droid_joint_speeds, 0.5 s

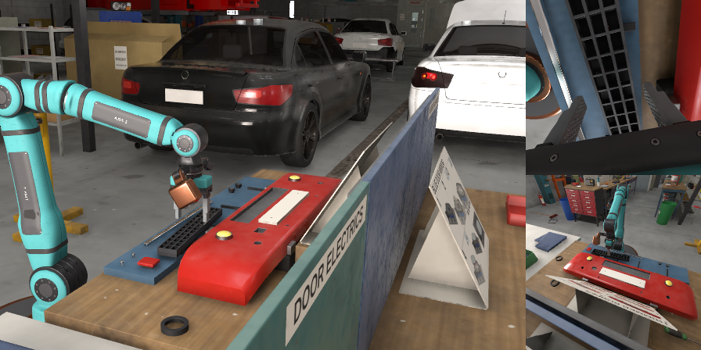R joints -15 -13 119 0 74 94, 498 113 62, 1 0 -100, 98 18 1, 75. Camera 1330 -1112 619, -43 86 -28, 89 45 2

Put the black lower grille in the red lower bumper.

[0.00, 0.02, 0.06, 0.00, -0.07, 0.00, 0.32]
